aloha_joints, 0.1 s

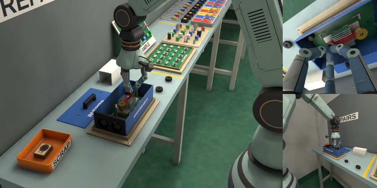R joints 10 9 111 2 49 -43, 407 -70 85, 0 0 -100, 84 54 0, 2, tips 0 -9 146, 8 4 146, -7 5 146. Torso joints 148. Base. Camera 48 700 613, 33 -77 -54, -92 -39 0
[0.168, 0.153, 1.930, 0.043, 0.863, -0.758, 0.01, 0.000, -0.009, 0.146, 0.008, 0.004, 0.146, -0.007, 0.005, 0.146, 0.148, 0.000, 0.000, 0.000]

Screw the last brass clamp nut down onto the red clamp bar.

[0.170, 0.173, 1.934, 0.050, 0.848, -0.242, 0.06, 0.000, -0.013, 0.149, 0.010, 0.006, 0.148, -0.012, 0.005, 0.149, 0.147, 0.000, 0.000, 0.000]
